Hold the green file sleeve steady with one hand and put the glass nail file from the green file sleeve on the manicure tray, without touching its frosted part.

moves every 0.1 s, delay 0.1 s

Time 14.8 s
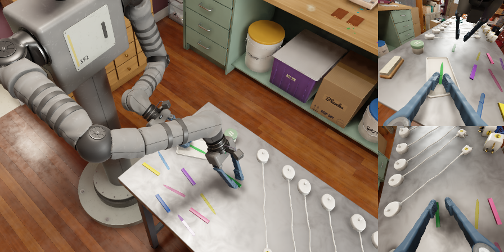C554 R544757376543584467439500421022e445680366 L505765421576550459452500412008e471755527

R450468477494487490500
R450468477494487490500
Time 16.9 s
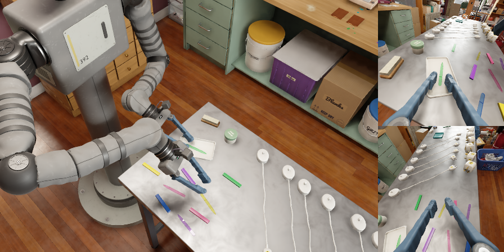C554 R517740364565571471459500409022e408671340 L505765421576550459452500412022e474755526

Le554481488
Le556478485
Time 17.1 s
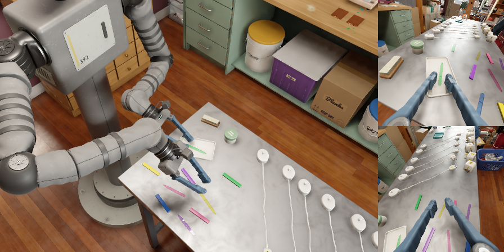C554 R517740364564571471459500409022e408671340 L505765421576549459452500412022e482752525

Le554475482
Le552473479
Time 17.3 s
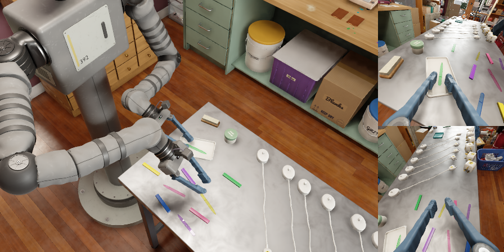C554 R517740364564571471459500409022e408671340 L505765421576549458452500412022e491749522

L501500500e549471477
Le546469475
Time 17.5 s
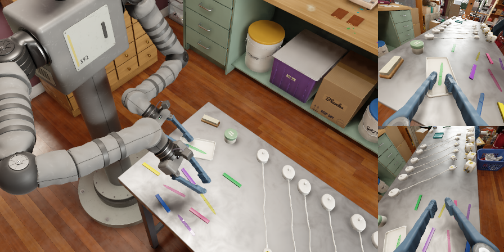C554 R517740364564571471459500409022e408671340 L505765421576549458452500412022e495747521

Le542467474
L500496501e534472477
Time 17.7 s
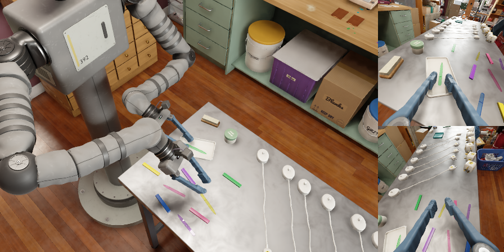C554 R517740364564571471459500409022e408671340 L505765421576549458452500412022e505739515

L498489502e519483485
L496481505501500502500e508493495
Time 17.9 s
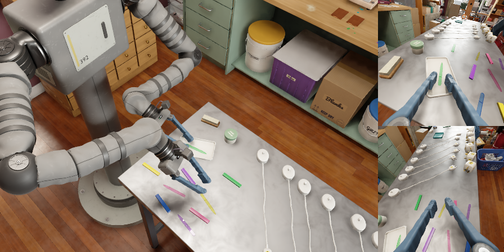C554 R517740364564571471459500409022e408671340 L505765421576549458452500412022e508737513

L497477509503502505500
L500476515506504509500
